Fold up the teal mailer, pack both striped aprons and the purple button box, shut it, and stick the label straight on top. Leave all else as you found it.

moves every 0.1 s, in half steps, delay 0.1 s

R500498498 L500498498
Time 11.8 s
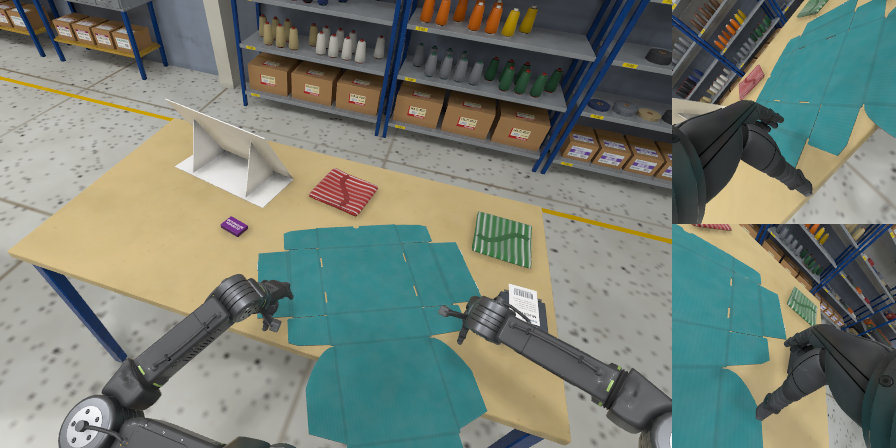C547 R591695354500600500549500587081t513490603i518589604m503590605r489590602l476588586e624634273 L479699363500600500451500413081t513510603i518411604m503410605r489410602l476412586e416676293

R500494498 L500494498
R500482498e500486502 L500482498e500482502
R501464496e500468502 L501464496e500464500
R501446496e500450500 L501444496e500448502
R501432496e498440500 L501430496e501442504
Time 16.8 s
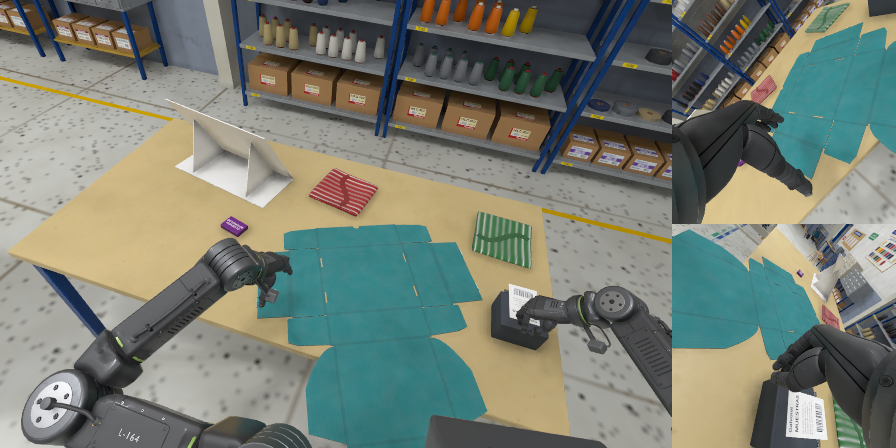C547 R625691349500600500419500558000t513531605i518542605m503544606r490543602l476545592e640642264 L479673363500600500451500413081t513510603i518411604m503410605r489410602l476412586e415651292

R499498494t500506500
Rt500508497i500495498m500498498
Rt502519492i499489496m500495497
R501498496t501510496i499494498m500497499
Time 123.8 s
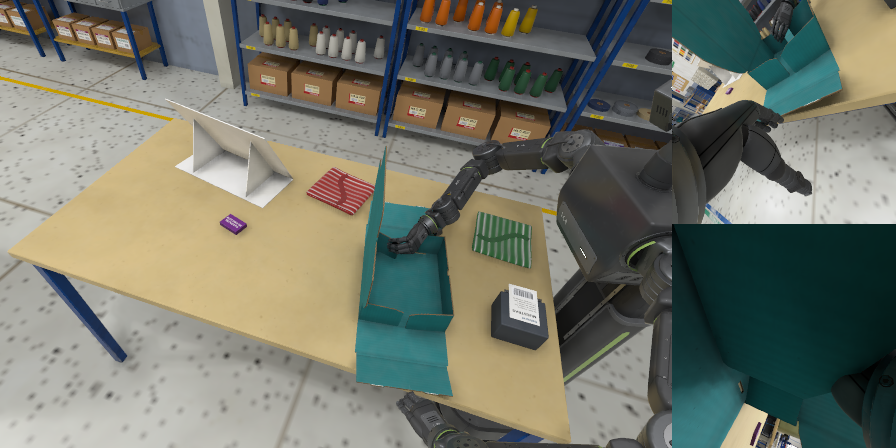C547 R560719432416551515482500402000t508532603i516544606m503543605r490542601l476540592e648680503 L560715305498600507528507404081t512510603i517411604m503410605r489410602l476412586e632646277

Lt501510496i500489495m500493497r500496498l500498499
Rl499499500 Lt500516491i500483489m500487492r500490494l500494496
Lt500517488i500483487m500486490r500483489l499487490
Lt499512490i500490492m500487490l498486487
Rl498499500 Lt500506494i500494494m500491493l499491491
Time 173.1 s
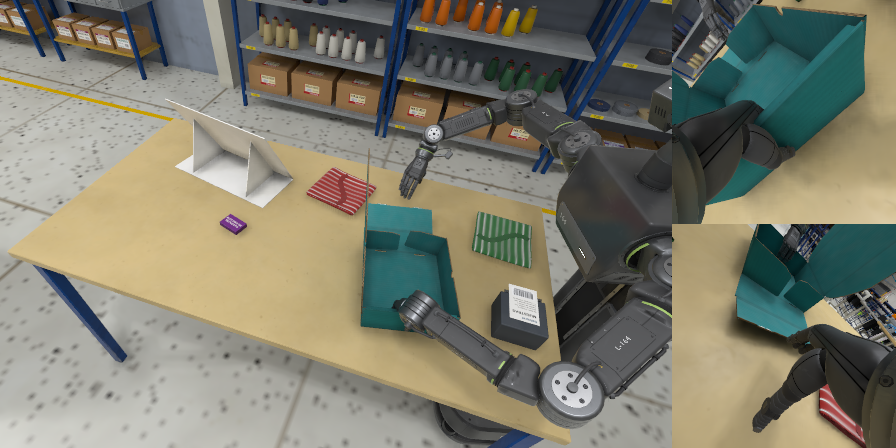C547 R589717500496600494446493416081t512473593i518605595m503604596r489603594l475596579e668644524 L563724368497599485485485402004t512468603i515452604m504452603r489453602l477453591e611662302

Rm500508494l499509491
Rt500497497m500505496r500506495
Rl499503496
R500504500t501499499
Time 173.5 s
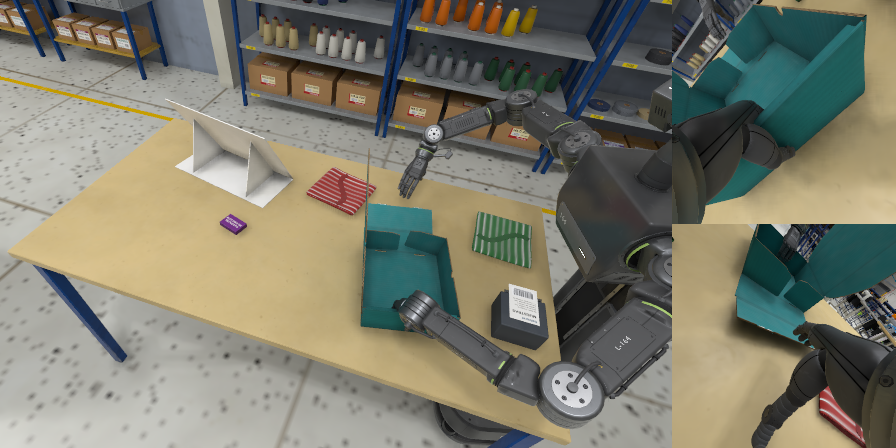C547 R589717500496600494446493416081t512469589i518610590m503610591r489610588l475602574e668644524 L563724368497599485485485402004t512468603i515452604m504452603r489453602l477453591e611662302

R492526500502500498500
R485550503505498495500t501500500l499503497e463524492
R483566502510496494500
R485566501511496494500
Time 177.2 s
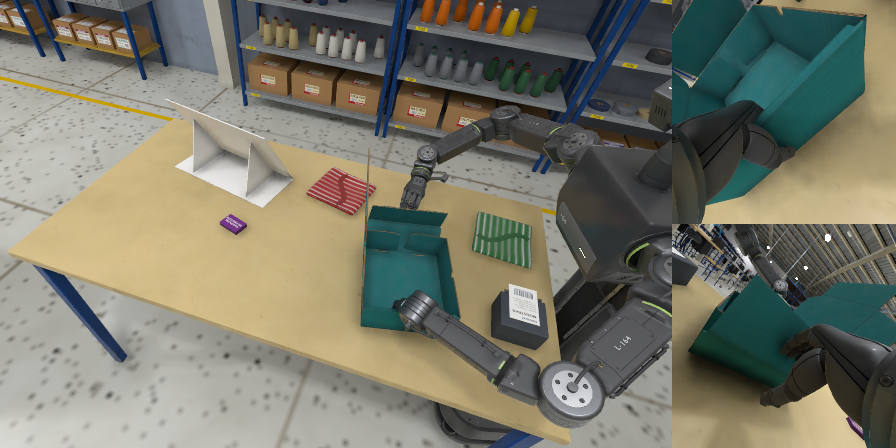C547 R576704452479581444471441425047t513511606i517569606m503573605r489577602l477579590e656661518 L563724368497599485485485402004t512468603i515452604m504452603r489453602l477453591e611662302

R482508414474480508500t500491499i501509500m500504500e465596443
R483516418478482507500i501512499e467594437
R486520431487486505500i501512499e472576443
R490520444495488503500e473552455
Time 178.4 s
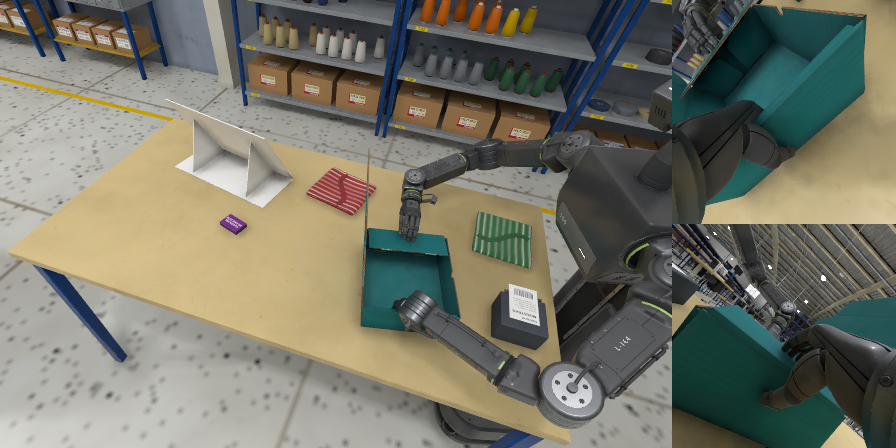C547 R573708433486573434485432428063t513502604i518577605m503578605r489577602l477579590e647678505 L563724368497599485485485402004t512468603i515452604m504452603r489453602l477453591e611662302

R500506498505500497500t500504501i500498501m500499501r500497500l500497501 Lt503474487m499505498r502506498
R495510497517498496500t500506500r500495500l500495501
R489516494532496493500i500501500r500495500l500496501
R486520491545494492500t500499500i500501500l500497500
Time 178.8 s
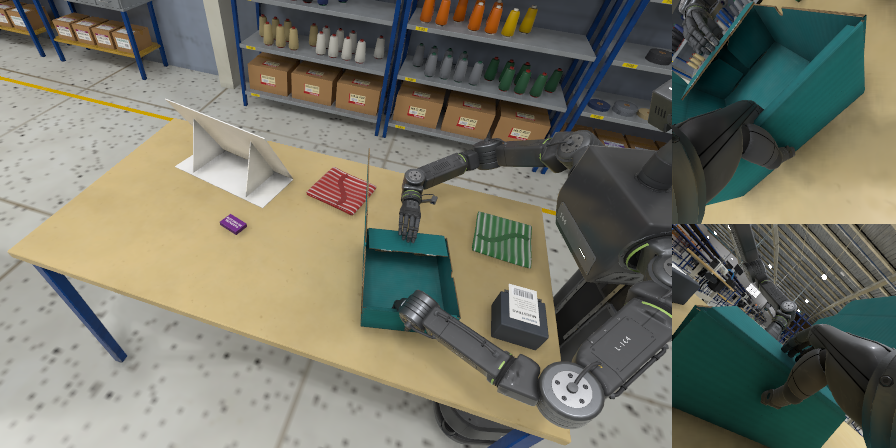C547 R572709433488577438485437424059t513506604i518577606m504577605r489573602l477574592e646677505 L563724368497599485485485402004t512468603i515452604m502452603r490453602l477453591e611662302

R482522490551494491500t500505500i500496500m500497499l500500501 Lm501504499r500505498
R484522490551494491500i500495500
R487522493549496490500t500507500m500497500l500499500
R491520496547498492500t499507500i500496500m500497501r500498500l500497500
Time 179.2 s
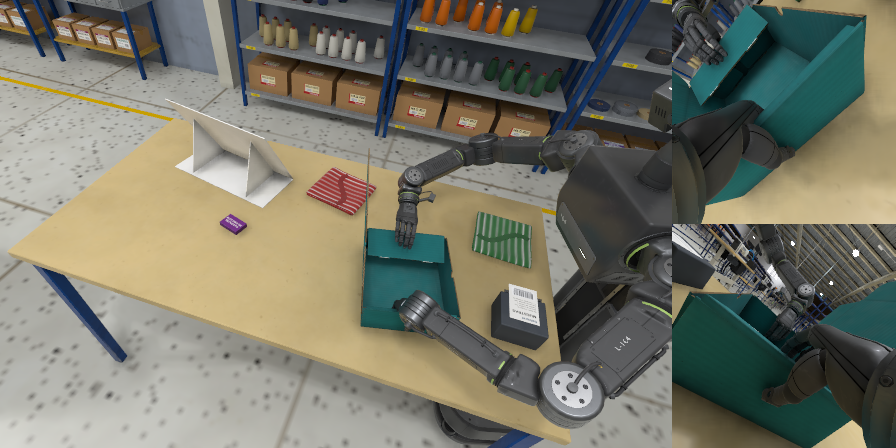C547 R570712432493590457485456411055t514507605i518575605m504575605r490572602l477574592e638671505 L563724368497599485485485402004t512468603i515452604m503451603r489453602l477453591e611662302

R494520499544498493500t499507500i500496500m500497501l500497500
R496520499540500495500i500496500m500496500r500497500l500498500e465468492
R498518502536500494500t499506500i499496500m500496500r500497500l500497500
R500518502530500494500i499496500m500496500r500497500l500497500
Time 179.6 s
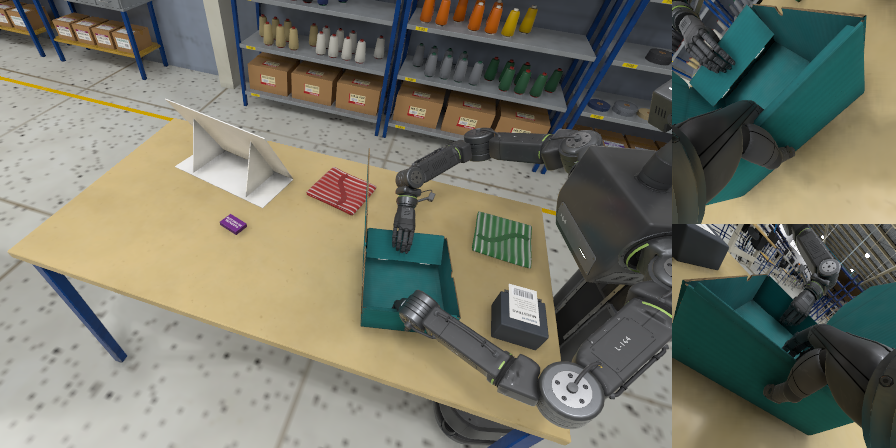C547 R569715432497597478485478404047t513512605i518571605m504572605r490570602l477570592e633666503 L563724368497599485485485402004t512468603i515452604m503451603r489453602l477453591e611662302

R502518502526500495500t499506499i500496500r500497500l500497500
R501518504521500497500t499506499i500496500m500496500r500497500l500497500
R503516505517500498500t500506499i500496500m500496500r500497500l500497500
R501514504513500499500t501506499i500495499m500495499r500497500l500497500
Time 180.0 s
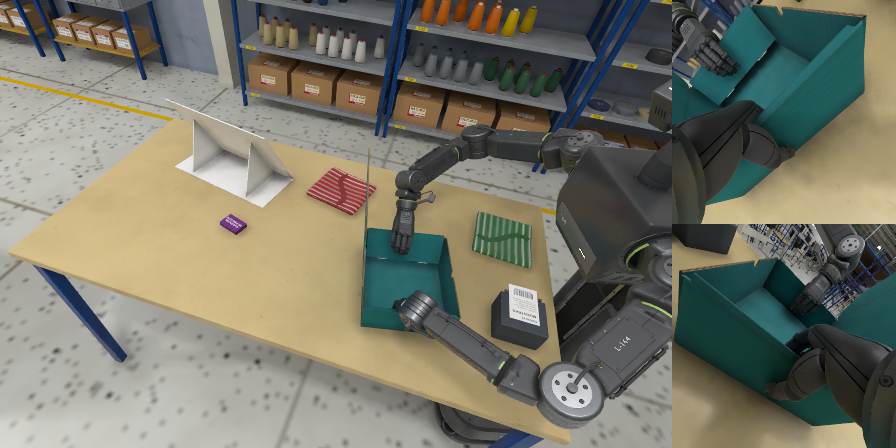C547 R569718433499600491485491402038t512516604i517567605m504568605r490567602l477566592e630664502 L563724368497599485485485402004t512468603i515452604m503451603r489453602l477453591e611662302

R503514505511500498500t501507499i500495499m500496499r500497500l500497500
R503512505509500498500t501508499i500495500m500496500r500496500l500497500
R503510505509500498500t501508499i500495500m500496500r500496500
R503510507t501509499i500494500m500495500r500496500l500498500
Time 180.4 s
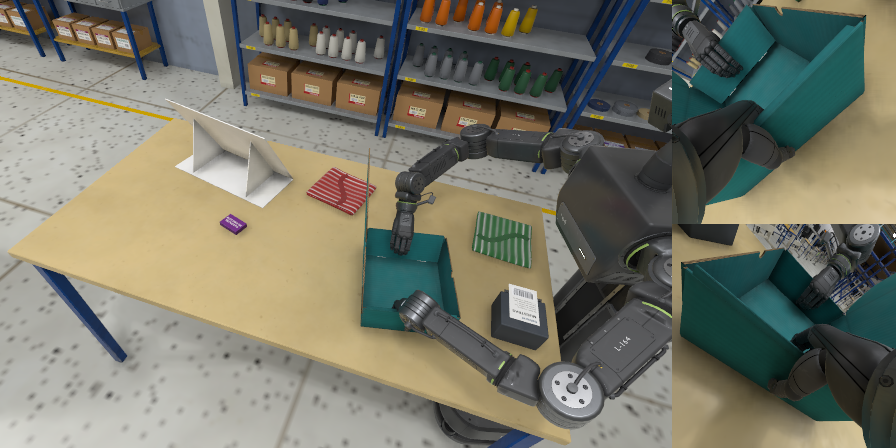C547 R570720434500600497485497401030t513521604i517563605m504564605r490563602l477562592e629664502 L563724368497599485485485402004t512468603i515452604m503451603r489453602l477453591e611662302

R503508507506500499500t501510498i500493499m500495499r500496499l500498500 L502510498
R503508507t501511498i500492499m500495500r500495499l500498500
R503506507t501512497i500491498m500494499l500498500
R503504507t501512497i500491498m500494499l500498500 Lt504474487i501518492m500505498
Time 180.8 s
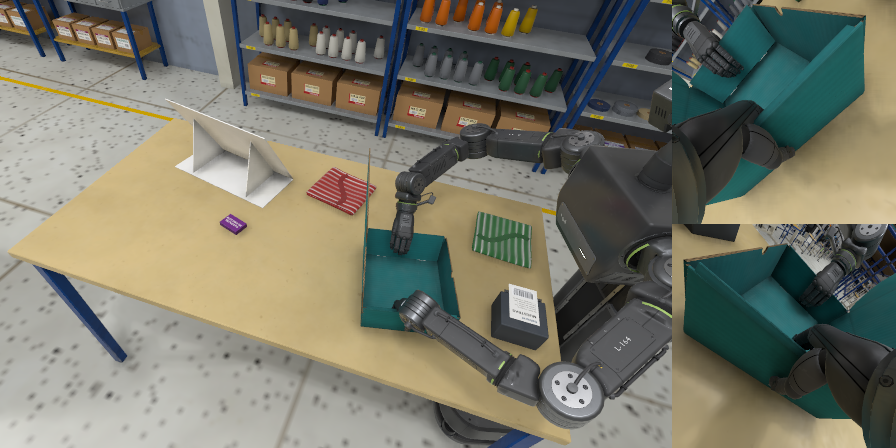C547 R570720435500600500485500401025t513524603i517561605m504562605r489562601l477560592e629664502 L563724368497599485485485402004t512468603i515452604m503451603r489453602l477453591e611662302

R503502507t501513496i500490498m500493498r500495499l500498500
R503502507t501514496i500489498m500493498 Li500517493
R503500507t501514496m500492499r501494499
R503500507t502515495i500488497m500492498 Li496516493
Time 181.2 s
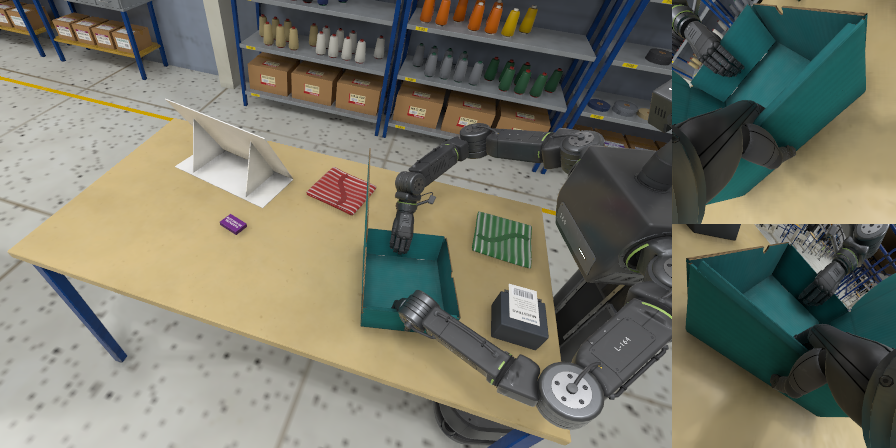C547 R570720435500600500485500401021t513527603i518560605m503561605r489561601l477559592e629664502 L563724368497599485485485402004t513468603i522452605m503452603r490453602l477453591e611662302

Rt502516495i499487497m500491498r501494499l500498500
R503498505
R503498505t502517494i499486496m500490497r500493499
Rt502519493i500485496m500489497l500498499
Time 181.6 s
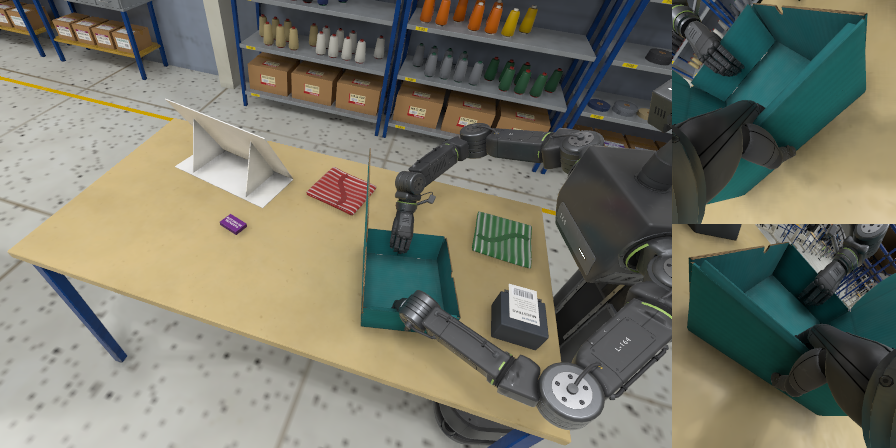C547 R570720436500600500485500401018t513528603i517559605m503560605r490560602l477558592e629664502 L563724368497599485485485402004t513468603i521451605m503452603r490453602l477453591e611662302

Rt502519492i500484495r500493498l500497499
Rt503520491i500484495m501489496r500492498 Li495518492m501505498
Rt503521491i500483495m501489496
Rt503522491m501489496
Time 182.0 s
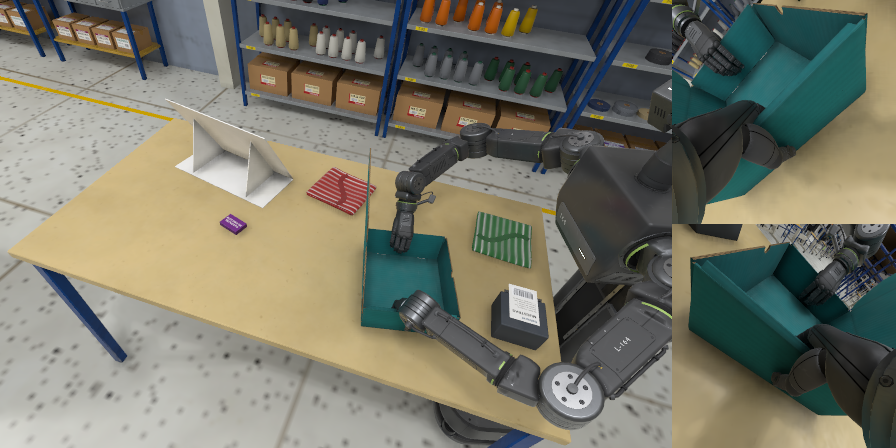C547 R570720436500600500485500401015t513530602i518557605m503558605r489558602l477557591e630664502 L563724368497599485485485402004t513468603i522452605m503452603r490453602l477453591e611662302

hold
Rt503523490i499483494m500488496r501492498l500498500
R502498502496500501500 Lt504474487i494519491r501505498
R502502500491500502500
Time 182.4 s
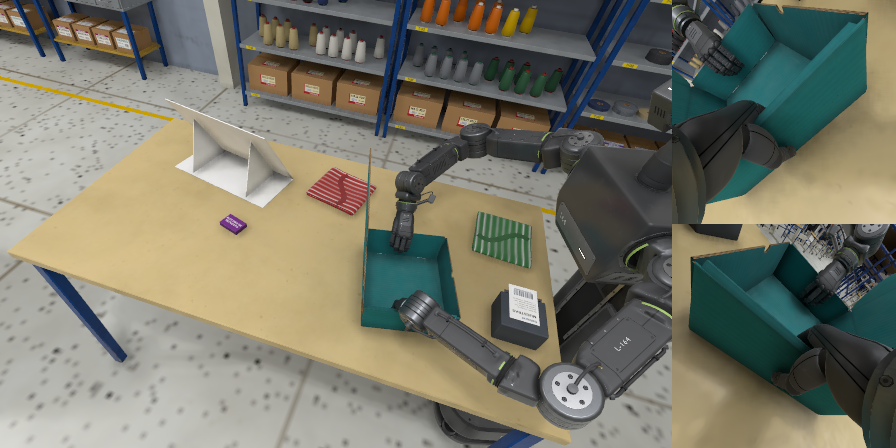C547 R570720436500600500485500401014t513530603i518556605m503557605r489557602l477556591e630664502 L563724368496599486486485402004t513468603i522452605m503452603r490453602l477453591e611662302

R502506500485500503500
R502510500483498504500
R502516498485498503500
R502522498
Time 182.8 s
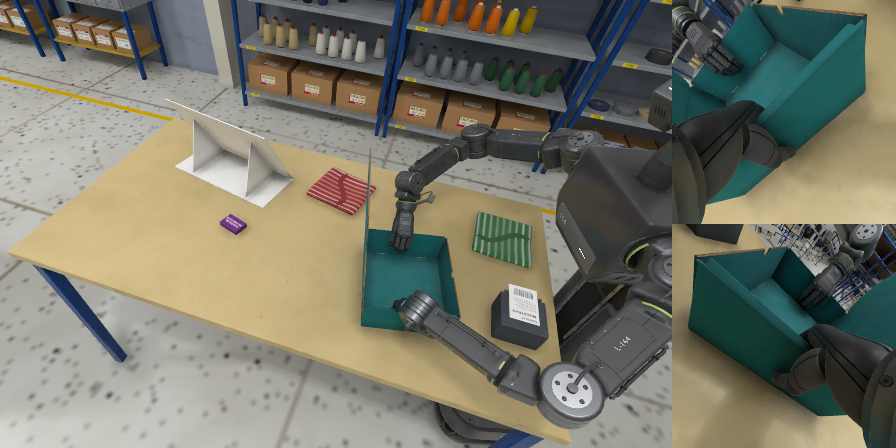C547 R570721436499600494486494401013t513530603i518555605m503556605r490556602l477556591e631665503 L563724368497599485485485402004t513468603i519451605m503452603r490453602l477453591e611662302

R501526496498500500500t502522491r500492497l501497500
R501530494504500499500
R501532494507500497500t503525488m501494497r500498500l500499500
R501536494507500497500
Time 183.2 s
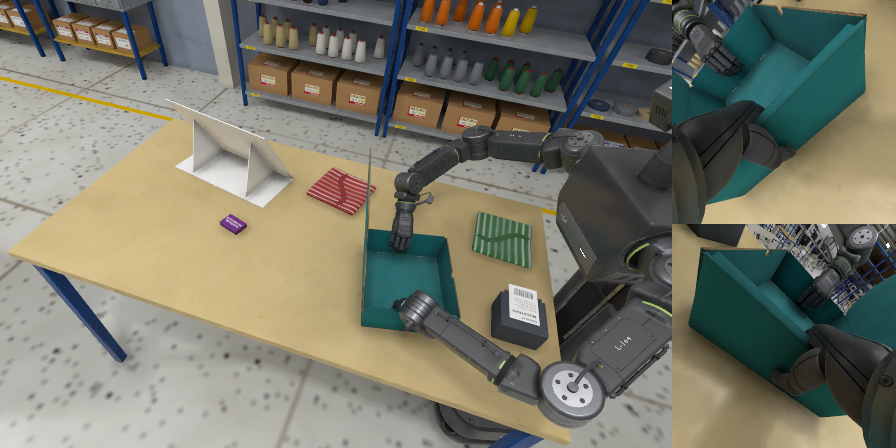C547 R570722436498600493487493401007t513530603i517550603m503551603r489551600l478553591e631666502 L563724368497599485485485402004t513468603i519451605m503452603r490453602l477453591e611662302

R501536494507500497500i500491497m500497499l500499500
Rr500499500l500499500
Rm500498500
Rt503523489
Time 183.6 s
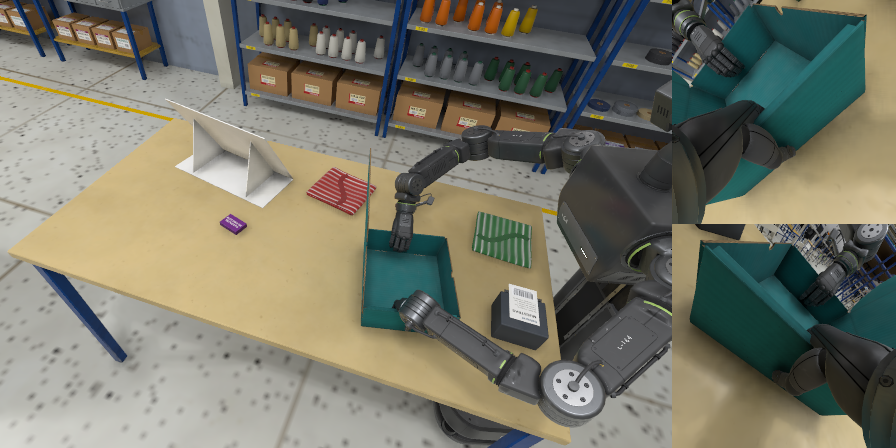C547 R570723437497600497487497401004t514532602i518548603m503549602r490552601l476553591e630666502 L564724368497599485485485402004t512468603i519451605m503452603r490453602l477453591e610662303

Rr500499500l501499500
R504532493
Lt505474487i498520490
Rt501513495i499496499m500499500
R504534493t500501500i500499500m500499500l500501500
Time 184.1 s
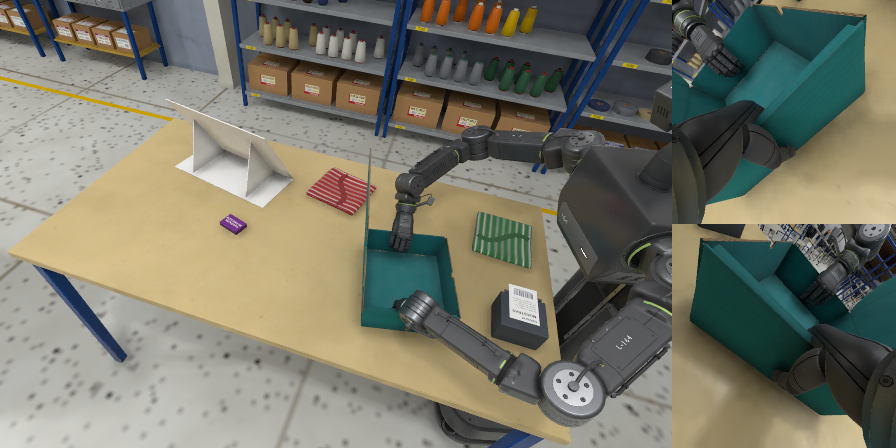C547 R570723436497600497487497401005t514531602i518547603m504549603r490550601l476551591e630666502 L564724368497599485485485402004t512468603i516452605m503452603r490453602l477453591e610662302

R503534495t500499500i500501500m500501500r500501500 Li500518492m501506498
Rt500502499m500501500
R504532501 Lt506474487i499519491
Li497521489m500506497
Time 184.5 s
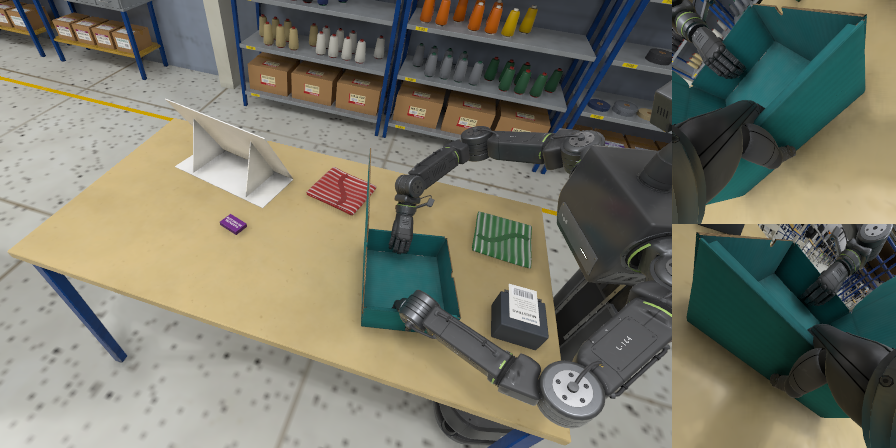C547 R570724436497600497487496401010t513526603i518548603m504550603r490551601l475552591e630666501 L563724368497599485485485402004t513468603i520451605m504452603r490452602l477453591e610662302

Rt500499501i500506503m500505503r500503501l501504500
Rt500501501i500505502m500504502r500498501l501499500
Rt500506499i500502501m500501501 Li500519491
Rt499499501i500501501m500501501r500502500l502503500
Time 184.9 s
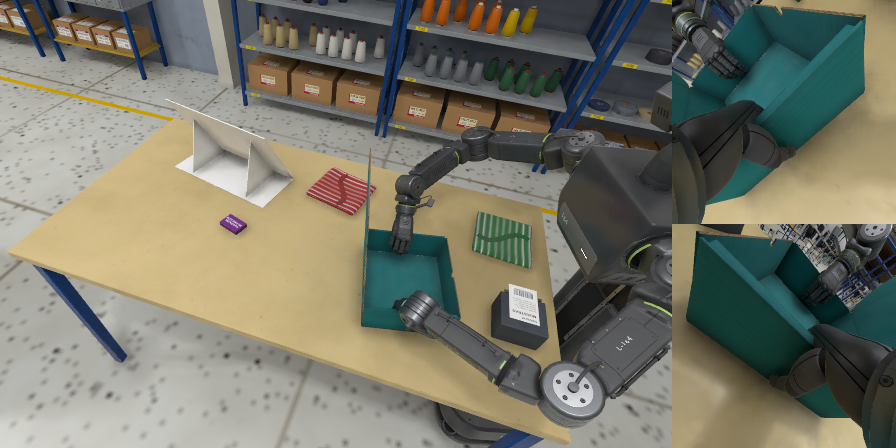C547 R570724436496600497487496401014t513526604i518553605m504553605r490550602l475552591e630666501 L564724368497599485485485402004t512468603i516451605m503452603r490452602l477453591e610662302

Rr500504500
R506528501i500497500m500496500r500496500l501496500 Li501518492
R505526503497500493500i500494500m500494500r500496500l501496500
R505524503i500494500r500495500l501495500 Li500519491
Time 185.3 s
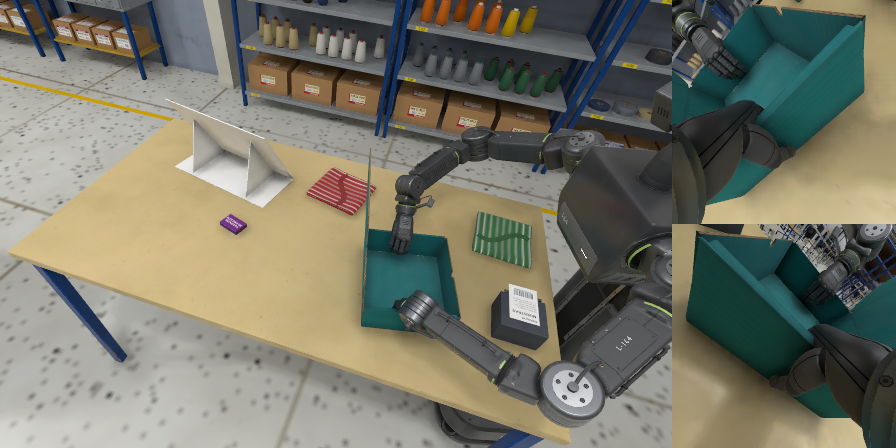C547 R570724435496600496487496401014t512524605i518551605m504550605r489549602l476551592e631666502 L564724368497599485485485402004t513468603i520451605m503452603r490453602l477453591e610662303

R505520503495500493500i500494500m500495500r500495500l501495500 Li496522489r501504498
R505518503i500494500m500494500
R505514505i500494500m500494500r500497500l501495500 Li499520490
R505512505t501513496i499494497m500497498l502498500
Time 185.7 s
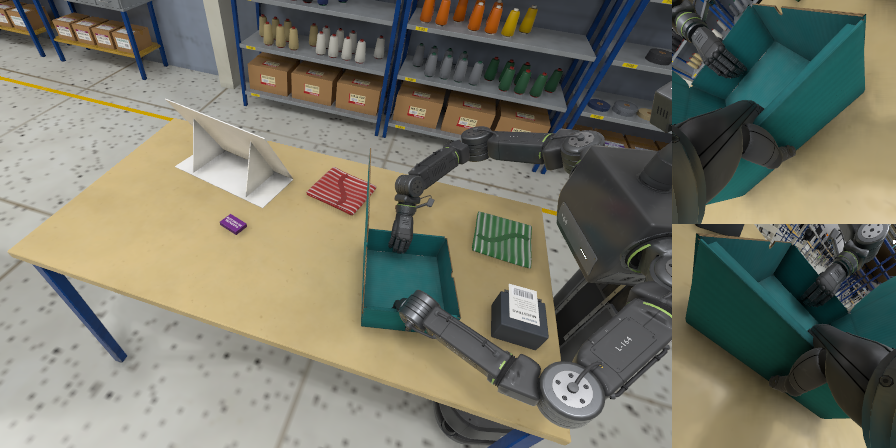C547 R570723435497600495487495401009t512523605i518545606m504546607r489546603l475546592e631667502 L564724368497599485485485402004t513468603i518451605m503451603r491452602l477453591e610662302

R505510505497500495500t503525491i498488494m500495496r501496498 Lr500503499
R505506505t504533484i498484491m500492494r501495498l502497499
R503504505l502498499
R503506505495502497500t505532484i499484492
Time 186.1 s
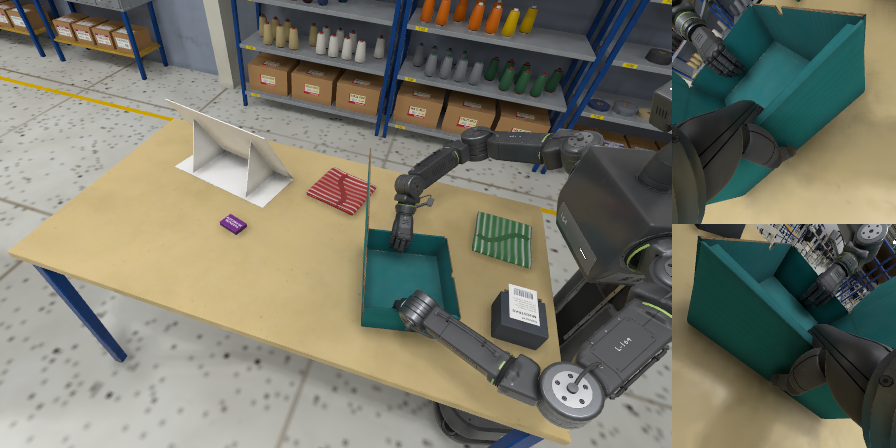C547 R570723436498600495487495401004t512527604i518543605m503544605r490545602l475545592e631666502 L564724368497599485485485402004t513468603i518451605m503451603r490452602l477453591e610662302

R503512503t505532485m501493496
R503518503493502496500
R503524505493502496500
R503528505
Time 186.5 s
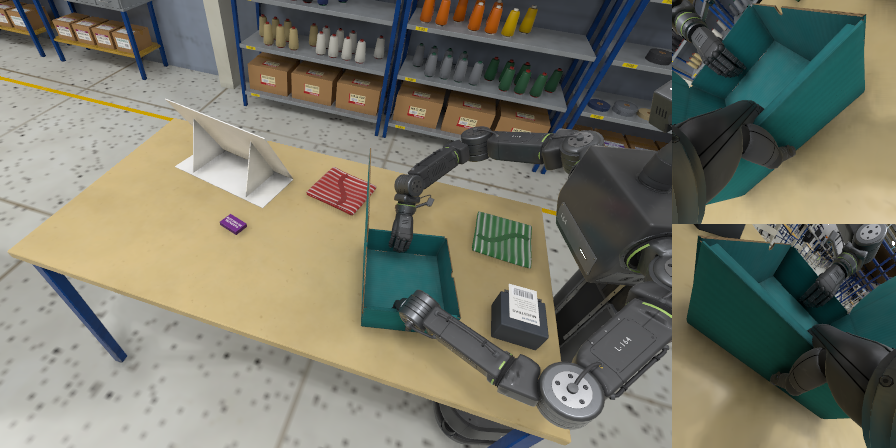C547 R570723435497600494487494401004t512527604i518542605m503544604r490544602l476545592e631667502 L564724368497599485485485402004t513468603i518451605m503451603r490452602l477453591e610662302

hold
hold
hold
R505528505493502494500
R505530507491502496500t503528488i498488494m501495497
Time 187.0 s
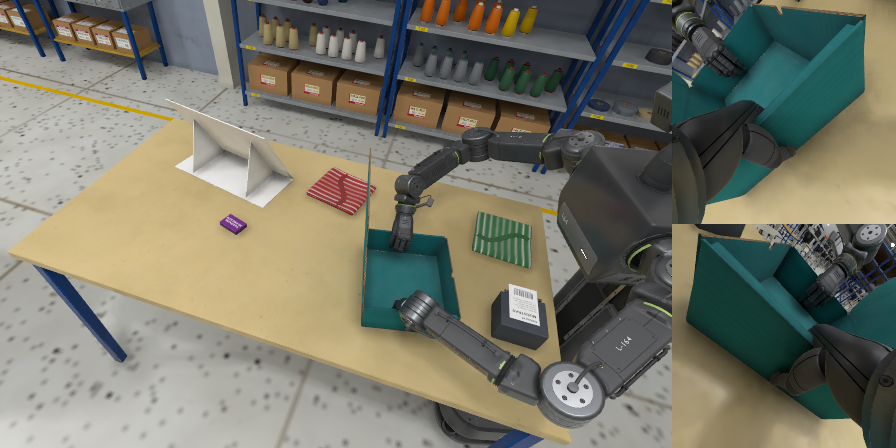C547 R570723435497600494487494401004t512527604i518542605m503544604r490544602l476545592e631667502 L564724368497599485485485402004t513468603i518451605m503451603r490452602l477453591e610662303

R505532507t503524491i498490496m501496498r500498499 Lt506475488
R505534507t502521492i499492496l501500500
R505534507491502494500t502519494i499492497m500497499
R505536507t502518494i499493497
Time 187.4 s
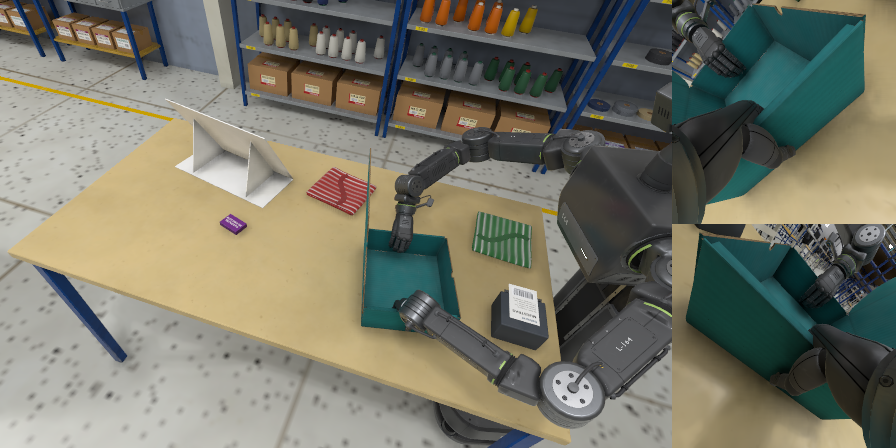C547 R570724435496600493488493401004t512526605i518542605m504543604r490544602l476545592e631667502 L564724368497599485485485402004t513467603i518451605m503451603r490452602l477453591e610662303

Rt502517495i499494498m500498499r500499500
Rt502517495
R505538507t502516495i500495498
hold
